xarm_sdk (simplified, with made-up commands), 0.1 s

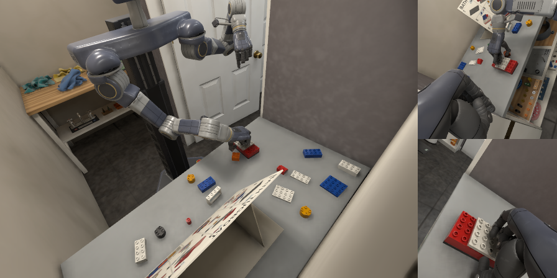R 474 73 31, 2 17 -99, 20 97 17, 21, tips 17 21 106, 17 71 106, 7 44 68, -10 42 59, -22 41 53. L 282 301 261, 1 0 -100, -77 64 0, 0, tips 21 -44 80, 17 -48 125, 6 -43 75, -10 -41 66, -23 -38 59. Base. Camera 876 -396 651, -59 44 -67, 69 72 -13
right.set_servo_cartesian([474.0, 72.7, 30.7, 170.4, -0.5, 168.5])
right.set_gripper_position(187)
right.move_thumb(16.6, 21.3, 105.9)
right.move_index(17.1, 70.8, 105.5)
right.move_middle(6.8, 44.1, 68.3)
right.move_ring(-9.9, 42.2, 58.7)
right.move_little(-21.8, 41.0, 53.0)
left.set_servo_cartesian([282.2, 301.3, 260.7, -179.8, 0.2, -129.9])
left.set_gripper_position(0)
left.move_thumb(21.0, -43.9, 80.3)
left.move_index(17.1, -48.3, 124.7)
left.move_middle(6.1, -43.5, 74.7)
left.move_ring(-10.4, -40.6, 65.8)
left.move_little(-22.6, -38.4, 59.4)
base.move(0.0, 0.0, 0.0)

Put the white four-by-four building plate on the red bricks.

right.set_servo_cartesian([473.2, 72.8, 42.0, 170.4, -0.5, 168.5])
right.set_gripper_position(188)
right.move_thumb(16.5, 21.2, 105.9)
right.move_index(16.7, 71.7, 105.9)
right.move_middle(6.8, 43.1, 71.3)
right.move_ring(-9.9, 41.2, 62.7)
right.move_little(-21.8, 41.0, 56.0)
left.set_servo_cartesian([282.4, 301.4, 260.3, -179.8, 0.2, -129.9])
left.move_thumb(21.8, -44.7, 80.7)
left.move_index(16.9, -48.3, 125.0)
left.move_middle(6.0, -43.2, 74.8)
left.move_ring(-10.4, -40.4, 66.1)
left.move_little(-22.5, -38.4, 59.3)
base.move(0.1, -0.2, 0.0)
